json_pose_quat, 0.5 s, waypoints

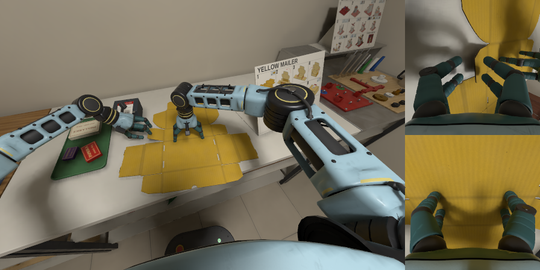R 534 -21 15, 3 0 -100, 3 100 0, 111, tips 19 -64 131, 19 63 131, -19 63 131, -19 -63 131. L 569 169 42, 14 -55 -82, -11 -83 54, 36, tips 19 26 131, 19 -26 131, -19 -26 131, -19 26 131. Base. Head -10 50. Camera 126 -13 502, 63 -12 -77, -18 -98 0
{"right": {"position": [0.534, -0.021, 0.015], "rotation": [0.015, 0.017, 1.000, 0.000], "gripper": 0.111, "thumb": [0.019, -0.064, 0.131], "index": [0.019, 0.063, 0.131], "middle": [-0.019, 0.063, 0.131], "ring": [-0.019, -0.063, 0.131]}, "left": {"position": [0.569, 0.169, 0.042], "rotation": [0.286, 0.954, -0.034, 0.083], "gripper": 0.036, "thumb": [0.019, 0.026, 0.131], "index": [0.019, -0.026, 0.131], "middle": [-0.019, -0.026, 0.131], "ring": [-0.019, 0.026, 0.131]}, "base": [0.000, 0.000, 0.000], "head": [-0.182, 0.878]}

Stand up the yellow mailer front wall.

{"right": {"position": [0.533, -0.020, 0.006], "rotation": [0.018, 0.014, 1.000, -0.001], "gripper": 0.096, "thumb": [0.018, -0.057, 0.133], "index": [0.019, 0.061, 0.132], "ring": [-0.019, -0.062, 0.131]}, "left": {"position": [0.573, 0.152, 0.035], "rotation": [0.296, 0.953, -0.039, 0.051], "gripper": 0.035, "middle": [-0.019, -0.025, 0.131]}}
